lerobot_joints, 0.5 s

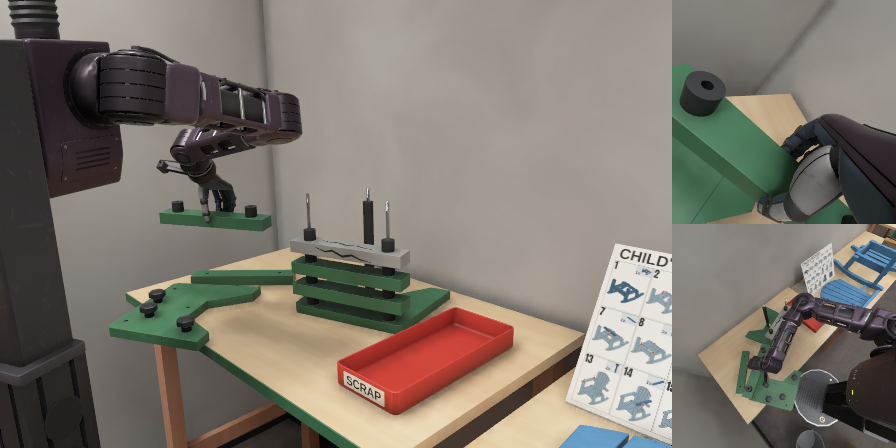R joints 78 16 -102 100 38 -75 91, 502 53 965, -1 0 -100, 99 10 -1, 43, tips 12 11 105, 18 67 105, 4 67 105, -11 67 102, -22 64 91. Torso joints 767. Base. Camera -581 -791 1290, 87 42 -26, 42 -90 -4
{"j1.pos": 78.1, "j2.pos": 15.8, "j3.pos": -102.2, "j4.pos": 100.2, "j5.pos": 37.9, "j6.pos": -74.8, "j7.pos": 91.0, "grip.pos": 54, "thumb_x.pos": 12.0, "thumb_y.pos": 11.0, "thumb_z.pos": 104.6, "index_x.pos": 17.5, "index_y.pos": 66.6, "index_z.pos": 105.2, "middle_x.pos": 4.1, "middle_y.pos": 67.1, "middle_z.pos": 105.5, "ring_x.pos": -10.8, "ring_y.pos": 67.1, "ring_z.pos": 101.9, "little_x.pos": -22.1, "little_y.pos": 63.7, "little_z.pos": 91.5, "t1.pos": 766.6, "forward.pos": 0.0, "left.pos": 0.0, "turn_left.pos": 0.0}

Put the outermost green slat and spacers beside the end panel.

{"j1.pos": 65.9, "j2.pos": 4.4, "j3.pos": -106.9, "j4.pos": 79.8, "j5.pos": 27.9, "j6.pos": -63.7, "j7.pos": 91.0, "grip.pos": 36, "thumb_x.pos": 12.0, "thumb_y.pos": 28.0, "thumb_z.pos": 101.5, "index_x.pos": 17.3, "index_y.pos": 58.7, "index_z.pos": 104.2, "middle_x.pos": 4.3, "middle_y.pos": 62.2, "middle_z.pos": 104.5, "ring_x.pos": -10.4, "ring_y.pos": 64.1, "ring_z.pos": 102.1, "little_x.pos": -21.9, "little_y.pos": 62.6, "little_z.pos": 91.5, "t1.pos": 765.8, "forward.pos": -0.2, "left.pos": -0.1, "turn_left.pos": 0.0}
